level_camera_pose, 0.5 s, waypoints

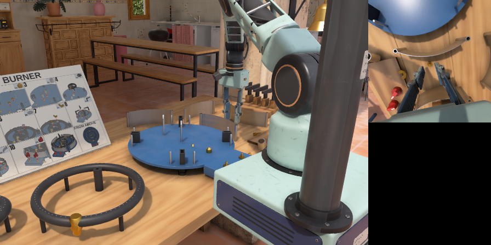R 185 403 1177, 0 100 -1, -75 1 66, 34. Base. Camera 462, 0 34 94, 100 0 0
R546601544500600499425501566034 B500500500

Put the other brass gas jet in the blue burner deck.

R546603544500600500424500566034
